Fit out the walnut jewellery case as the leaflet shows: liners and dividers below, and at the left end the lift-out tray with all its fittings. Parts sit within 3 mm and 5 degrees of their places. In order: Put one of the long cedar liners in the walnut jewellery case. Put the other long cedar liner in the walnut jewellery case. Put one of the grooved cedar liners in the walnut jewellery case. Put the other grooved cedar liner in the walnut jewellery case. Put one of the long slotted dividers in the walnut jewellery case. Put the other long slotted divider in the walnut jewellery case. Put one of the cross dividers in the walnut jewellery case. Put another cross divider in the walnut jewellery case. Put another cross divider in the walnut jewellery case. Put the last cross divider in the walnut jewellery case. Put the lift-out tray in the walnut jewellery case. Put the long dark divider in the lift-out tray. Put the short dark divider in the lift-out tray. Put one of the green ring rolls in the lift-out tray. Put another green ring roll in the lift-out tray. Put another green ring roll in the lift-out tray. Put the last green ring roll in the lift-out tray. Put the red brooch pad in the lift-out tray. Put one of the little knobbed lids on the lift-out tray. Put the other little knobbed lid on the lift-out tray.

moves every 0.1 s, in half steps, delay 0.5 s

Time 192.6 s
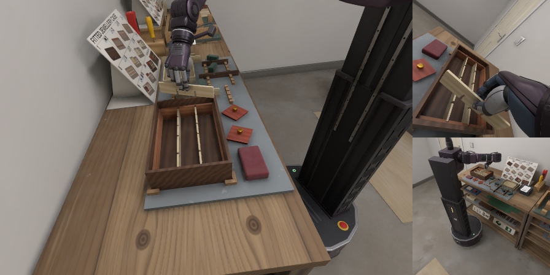C542 R479576391497600495478495403002t513530604i520545605m506545605r492535552l482534547e516506470

R504514475497490503500
hold
hold
R503500500
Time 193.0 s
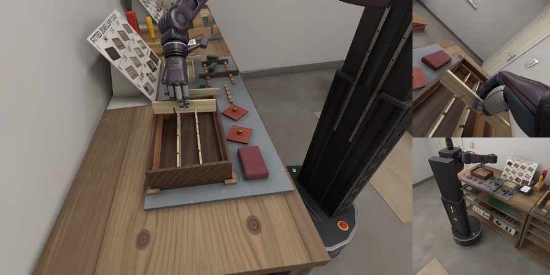C542 R480577372497599488505488401002t513530604i520545605m506545605r492535552l482534547e512515454

hold
hold
hold
R503524500501500501500e502508493
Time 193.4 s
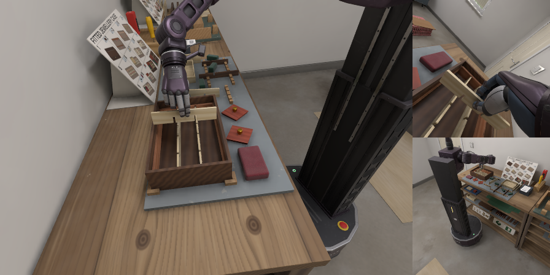C542 R480580367497599486512486402002t513530604i520545605m506545605r492535552l482534547e512519447

R503546500e506522486
R504550499501502504500e508524488
R504534499e507518496
R503524500e504512496
R503518500
R504514499
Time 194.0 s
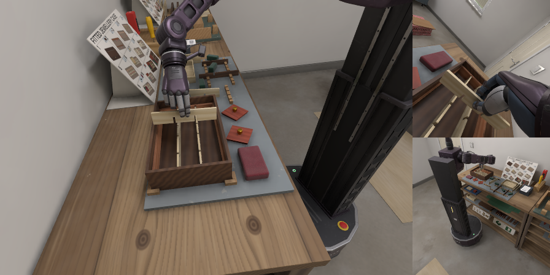C542 R480581367497599486512486402002t513530604i520545605m506545605r492535552l482534547e512520447

R506510497
R506508497500500497500
R504506499502500493500
R500510497506500492500
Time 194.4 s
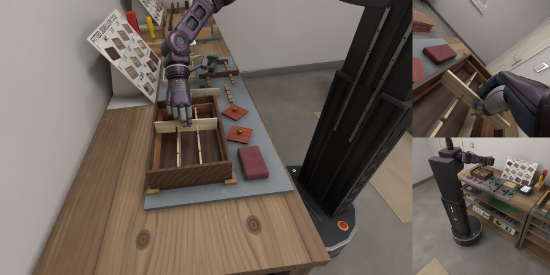C542 R480589367495599486511487402002t513530604i520545605m506545605r492535552l482534547e514524445

R497514497510500493500
R499518496513500496500
R502520496513500499500
R504516496
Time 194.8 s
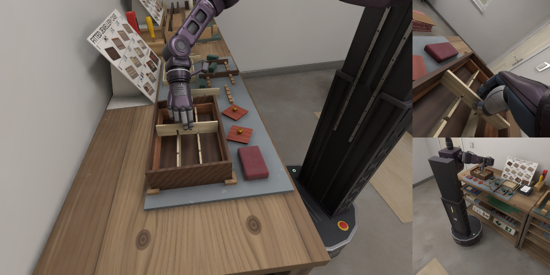C542 R480591367495599486511487402002t513530604i520545605m506545605r492535552l482534547e514525444

R502508496504500502500
R503504494
hold
R503502494
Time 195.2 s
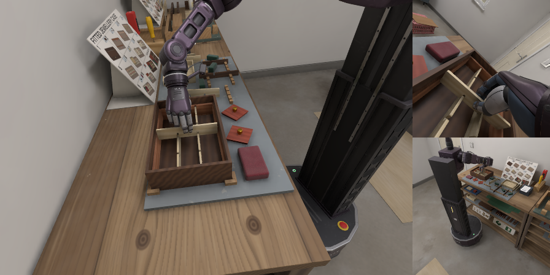C542 R480594367500600492511492401002t512530604i520545605m506545605r492535552l482534547e514526439

R502502496499500501500
R503506500492500500500
R503510506483500499500
R503508506485500498500
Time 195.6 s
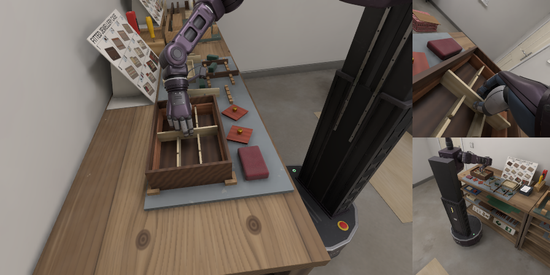C542 R480596366500600496511496401002t512530604i520545605m506545605r492535552l482534547e514526436

hold
hold
hold
R503508497
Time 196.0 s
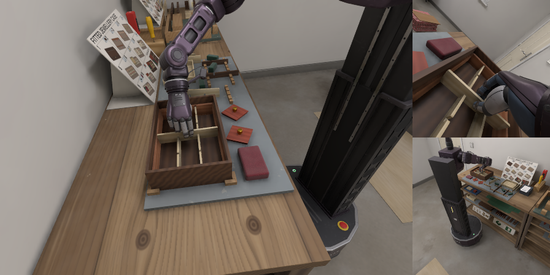C542 R480597366500600492511492401002t512530604i520545605m506544605r492535552l482534547e515529437

R501516499
R501518499
R503514500
hold
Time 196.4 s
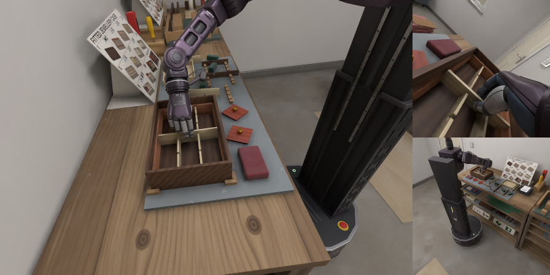C542 R480598367501599487511487401002t512530604i520545605m506545605r492535552l482534547e516530438

hold
hold
Rt501503499i500499500
Rt500501500m500499500
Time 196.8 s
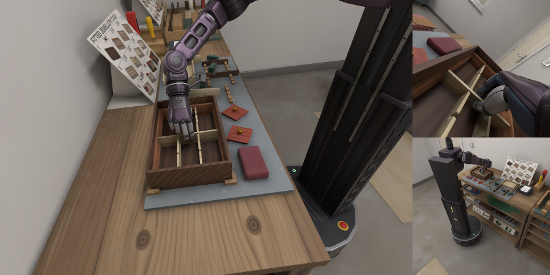C542 R480601366501599487511487401002t512530604i520545605m506545605r492535552l482534547e517532436

Rt500499500i500501500m500501500
Rt500497500i500503500m500503500
Rt500495500i500506500m500505500
Rt500488500i500514500m500515500r500500502l500500501
Rt500491500i500512500m500513500l500499502
Ri500508500l500499502
Rm499503500r500500502l500499502
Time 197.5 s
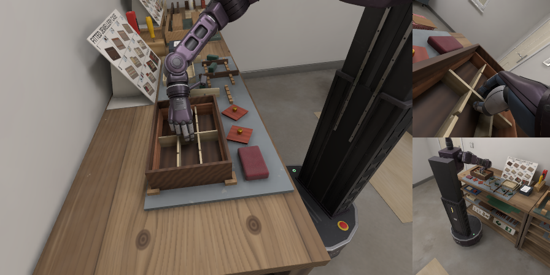C542 R480602367501599487511487401004t512529604i520546605m506545605r492535552l482534547e517533436

hold
R501494499
R501470499r500499501
R503440503
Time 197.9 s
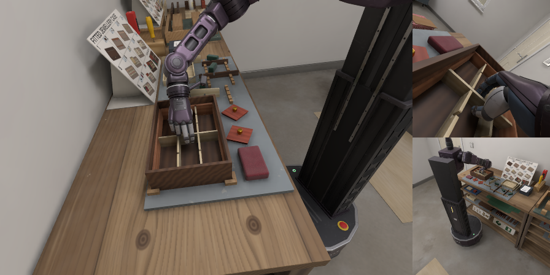C542 R480602367501599487511487401026t512519604i520558605m506559605r492534554l482533548e517533436

R504416519e477444560
R506412541501502501500e480436579
R508436580503506500500e494446599
R513468611504508499500e512464609
R514492629506508497500e526476610
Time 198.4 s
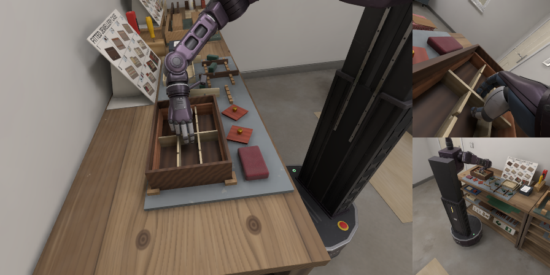C542 R480600366501599487511487401029t512518604i520559605m505560605r492534555l482533550e517532437

R514498632507508499500e534480605
R512500631507508499500e540480599
R511500632506510500500e546482594
R511500632504510499500e551482587
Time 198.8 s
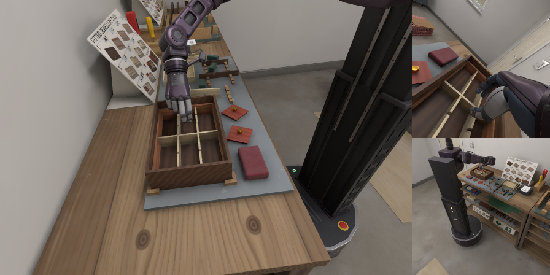C542 R480585374500599488509488401029t512518604i520559605m505560605r492533556l482533550e513521451

R511502629506508497500e552480577
R511514615506506497500e542486557
R509528595506506500500
R505546555
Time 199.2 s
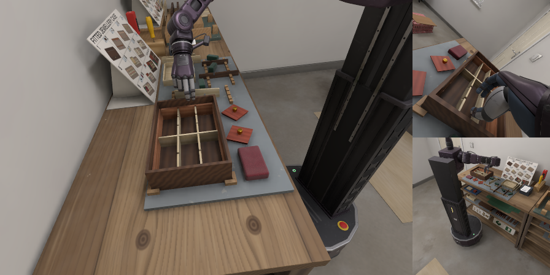C542 R482584400499600492503492400029t512518604i520559605m505560605r492533556l482533550e519516472

R503552521
R500538500
hold
R500502497
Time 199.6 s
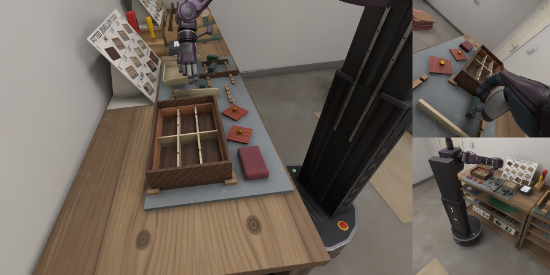C542 R484585425500600495498495400029t512518604i520559605m505560605r492533556l482533550e528513487

hold
hold
hold
hold
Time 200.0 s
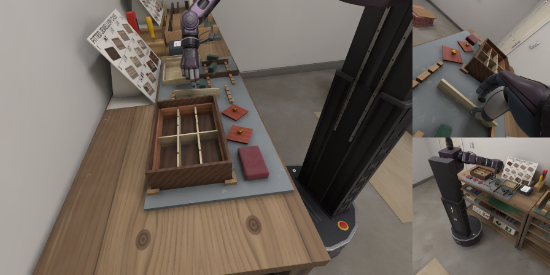C542 R484594432499600496496496400029t512518604i520559605m505560605r492533556l482533550e530517487

hold
hold
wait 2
R500516497t500505500i500495500m500495500
R500532497501500499500
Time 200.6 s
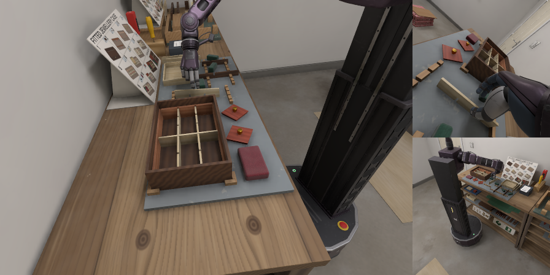C542 R484594432499600496496496400029t512518604i520559605m505560605r492533556l482533550e530517487

R503538497i500495500m500495500
R501526499t500504500i500495500m500495500
R501514499t500504500i500495500m500495500
R501504499i500494500m500495500
Rt500504500i500494500m500495500
Rt500504500i500494500m500495500
Rt500504500i500494500m500495500
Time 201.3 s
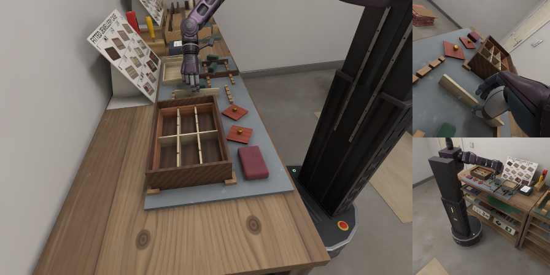C542 R484599432500600497496497400020t512523604i520555605m505555605r492533556l482533550e529520485

Rt500504500i500495500m500495500
Ri500497499m500495499
R501494499t501504499i499497499m500499499r500500499
R501474499t501505498i499498499r500500498l500501498
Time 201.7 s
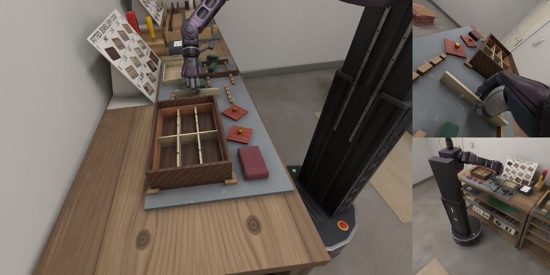C542 R484601432500600497496497400010t512527604i520548606m505550605r492533556l482533550e529521485

R501446499t501505498r500500497
R501416499i500501500m500499499
R503400492
R503402468m500498499r500501499l501500499e497452514
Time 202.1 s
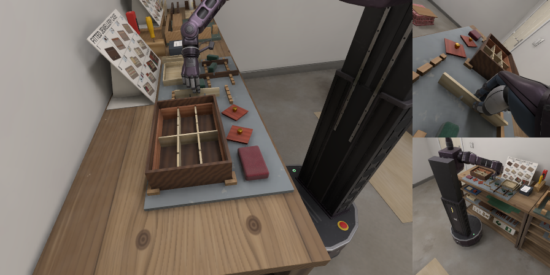C542 R484601432500600497496497400002t512529605i521544606m505544606r492533556l482533550e529521485

R499418438500498500500
R496450405500496500500
R496478384
R496496375500496503500
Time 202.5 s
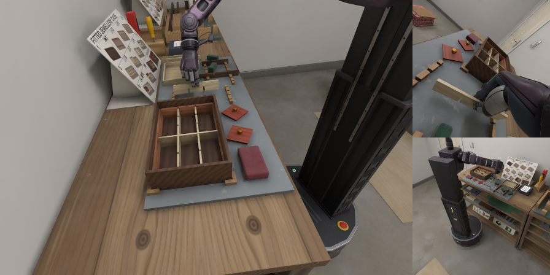C542 R484592432500600497496497400002t512529604i520542605m505545605r492533553l482534548e530516488

R496500375500496503500e449510422
R496500375500496503500e449506413
R497498377500496503500e454506409
R499498375e460504407
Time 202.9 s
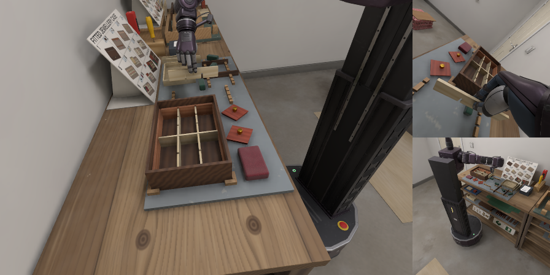C542 R484576419500600497497497400002t512529604i520542605m505545605r492534552l483534547e525510484

R499498375500498503500
R498498374500496503500
R496498375
R497498382500496503500
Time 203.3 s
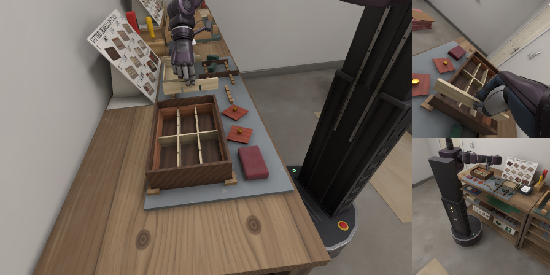C542 R483576398499600497500497400002t512529604i520542605m505545605r492534552l483534547e518511473

R498500392
R500508418501498504500
R502516443
R501514472
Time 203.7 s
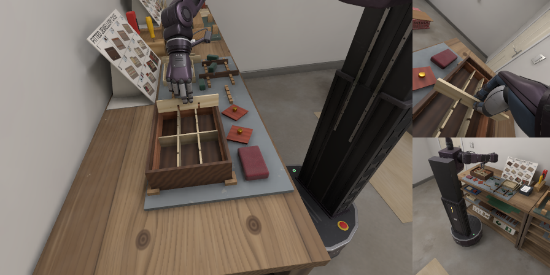C542 R482576374498600498502498400002t512529604i520542605m505545605r492534552l483534547e511512453

hold
hold
hold
hold
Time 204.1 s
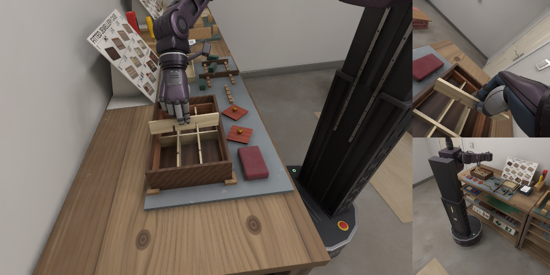C542 R481577353497600498504498400002t512529604i520542605m505545605r492534552l483534547e510515433

hold
hold
R503500497497512497500e497492503
R503500494496524493500
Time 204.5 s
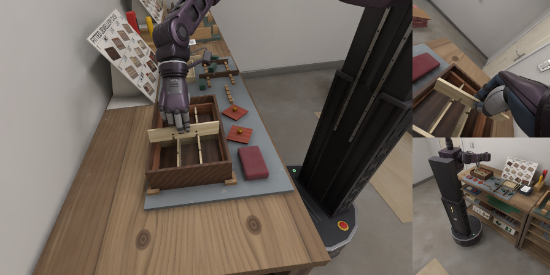C542 R481579350496600498504498400002t512529604i520542606m505545605r492534552l483534547e511516429

R503498494497522494500
hold
hold
hold
hold
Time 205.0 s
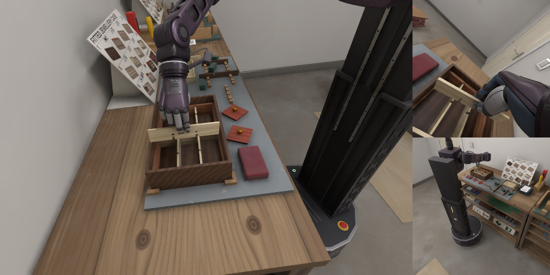C542 R481579350497600497500497400002t512529604i520542606m505545605r492534552l483534547e511516429

hold
hold
R501524499499498499500
R501546499499496499500
R503550500
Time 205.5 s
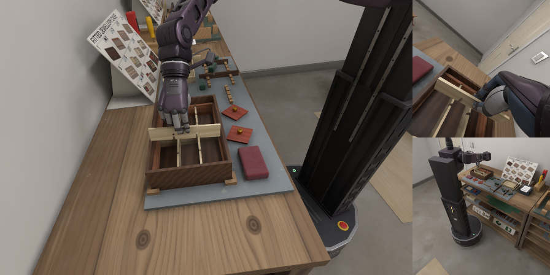C542 R481579349499600497492497400002t512529604i520542606m505545605r492534552l483534547e510515430

R504534499499500501500
R504524499498500504500
R504518499
R504512499
R504510499500500497500
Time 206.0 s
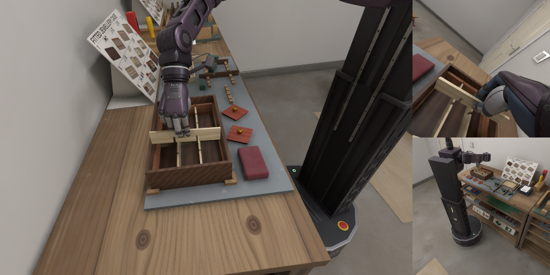C542 R481583349500600496494496400002t512529604i520543606m505545605r492534552l483534547e512518428

R504508499500500494500
R504508499502500493500
R500510497506500495500
R497514497512500495500
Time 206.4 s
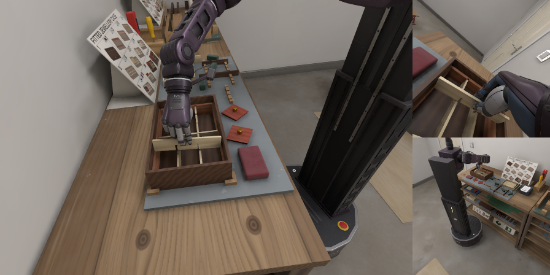C542 R481589349498600495494495400002t512529604i520543606m505545605r492534552l483534547e513522427

R500518494513500496500
R503522494513500499500
R504518496
R503508494
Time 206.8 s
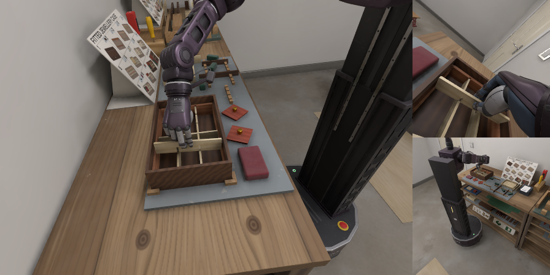C542 R482591349501600496494496400002t512529604i520543606m505545605r492534552l483534547e514524426

R502502496
R503502494
hold
R503502494
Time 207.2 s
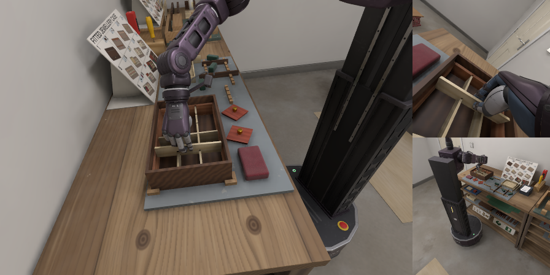C542 R481595349504600504494504400002t512529604i520543606m505545605r492534552l483534547e516525418

R501504501492500500500
R503506506483500499500
R501506507485502498500
hold
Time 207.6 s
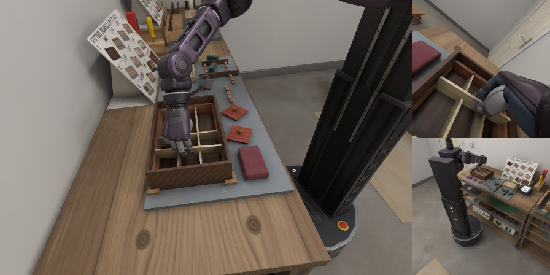C542 R481596348504600504494505400002t512529604i520543606m505545605r492534552l483534547e517526417

hold
hold
R503510500
R503518500
